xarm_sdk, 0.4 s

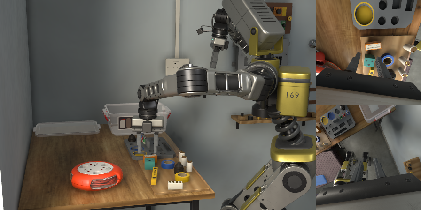R 269 -181 323, 16 5 -99, 26 -96 -1, 30. L 420 267 68, 1 -1 -100, -97 -25 -1, 46. Base. Camera -58 1747 594, 28 -93 -23, -96 -29 1
right.set_servo_cartesian([269.1, -181.2, 323.0, -179.6, -9.7, 15.3])
right.set_gripper_position(231)
left.set_servo_cartesian([420.3, 267.1, 68.0, -179.7, -0.6, -75.8])
left.set_gripper_position(354)
base.move(0.0, 0.0, 0.0)

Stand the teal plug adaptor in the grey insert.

right.set_servo_cartesian([269.3, -181.4, 322.9, -179.7, -9.7, 15.2])
left.set_servo_cartesian([404.7, 292.7, 54.5, -180.1, -0.2, -71.4])
base.move(-0.1, 0.0, 0.0)
